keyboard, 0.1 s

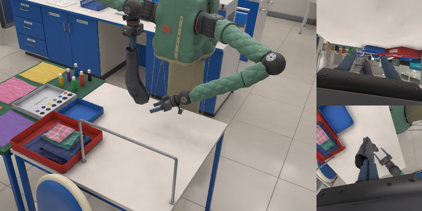R -104 764 1695, 0 100 1, 69 -1 73, 3. L 19 1136 1664, -85 50 18, -26 -9 -96, 69. Base. Camera 1242, 2 56 83, 100 -4 0

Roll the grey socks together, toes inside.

R> x3
